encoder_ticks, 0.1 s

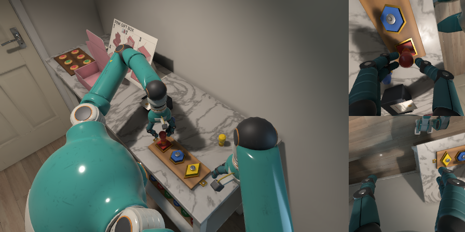R joints 154 99 -82 117 131 -115 -31, 330 -298 1142, 0 0 -100, 0 100 0, 126, tips 0 -75 146, 12 74 147, -12 74 147. L joints 123 68 -68 136 -67 89 -99, 326 118 967, -1 0 -100, -96 27 1, 33, tips 0 26 145, 12 -24 146, -12 -25 146. Torso joints 389. Base. Camera 89 -449 1702, 33 61 -72, 85 -52 -6
3803,3176,1114,3380,3541,745,1695,126,0,-75,146,12,74,147,-12,74,147,3449,2825,1270,3593,1289,3066,916,33,0,26,145,12,-24,146,-12,-25,146,389,0,0,2048

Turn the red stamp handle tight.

3800,3177,1112,3383,3540,749,1694,126,0,-75,146,12,74,147,-12,74,147,3469,2831,1242,3596,1289,3046,1224,34,0,26,145,12,-25,146,-12,-25,146,390,0,0,2048
